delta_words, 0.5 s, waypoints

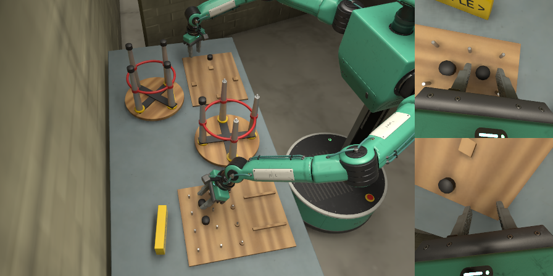R -63 1116 1440, 0 100 0, -66 0 -75, 47. L -15 1136 602, -57 82 -10, -18 0 98, 47. Base. Camera 1172, 0 79 62, 100 0 0

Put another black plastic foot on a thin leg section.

R right 45 away 10 ccw 21 L down 19 away 1 tipaway 0 close 47 B500500500
